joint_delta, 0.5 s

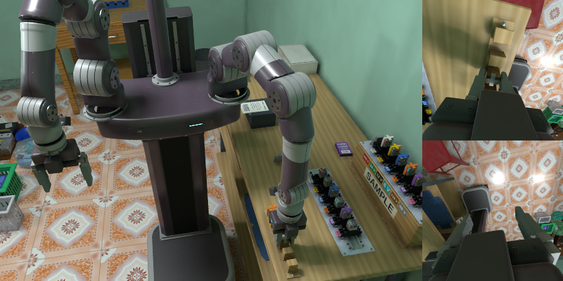R joints 20 -11 43 115 0 34 -20, 306 -278 324, 0 0 -100, 0 -100 0, 94. L joints 17 56 34 85 1 5 -18, 392 292 42, -1 0 -100, 1 -100 0, 33. Torso joints 858. Base. Camera 985 2 985, -75 10 -65, 16 99 -3

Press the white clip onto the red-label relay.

L500417500562496521503467 B500500500
